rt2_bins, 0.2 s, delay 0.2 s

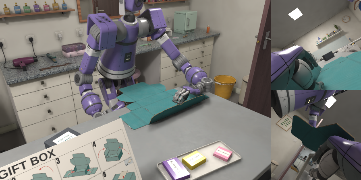R 203 -100 755, 9 88 -47, 4 47 88, 20, tips 15 29 124, 21 64 126, 4 65 125, -13 65 122. L 483 25 874, -5 -75 -66, -9 66 -74, 44, tips 16 -21 124, 21 -80 125, 4 -80 125, -12 -81 122. Base. Camera 1214 -752 1467, -74 51 -44, 58 82 -3

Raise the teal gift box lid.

0 128 144 129 128 128 128 200 128 128 128 128 128 128 128 128 128 128 128 128 128 128 128 128 128 128 48 128 127 128 128 128 128 128 128 128 128 128 128 128 128 128
